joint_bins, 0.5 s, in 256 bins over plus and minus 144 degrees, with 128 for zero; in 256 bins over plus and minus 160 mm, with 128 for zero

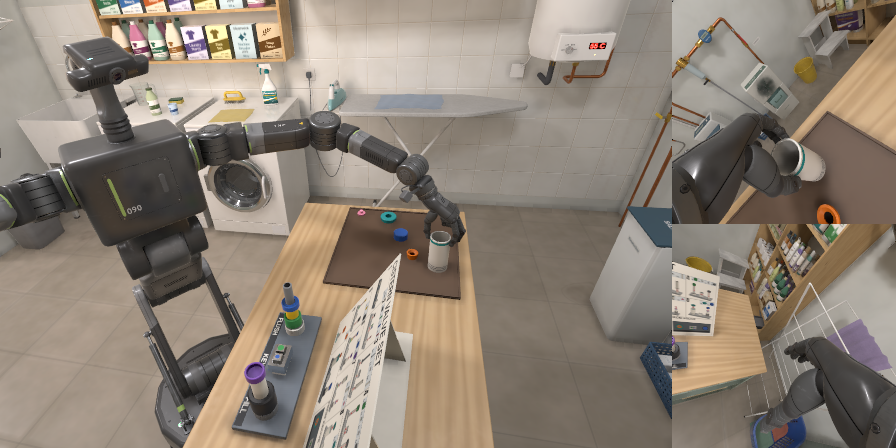R joints 112 43 -70 78 -103 97 -147, 544 -268 1319, 0 0 -100, 100 0 0, 96, tips 15 -12 123, 21 106 124, 4 106 125, -13 107 122, -28 104 102. L joints 89 72 -102 57 88 -42 14, 516 657 967, 0 0 -100, -91 -42 0, 56, tips 15 -9 125, 23 -79 126, 6 -81 126, -10 -40 66, -22 -39 59. Torso joints 352. Base. Camera 1071 -82 1654, -68 46 -57, 59 80 -6

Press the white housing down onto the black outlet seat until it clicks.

129 128 128 128 128 128 128 255 128 128 128 128 128 128 128 128 128 128 128 128 128 128 128 140 133 124 145 117 119 142 94 130 93 118 127 142 124 127 145 123 128 128 124 129 128 126 126 128 128 128
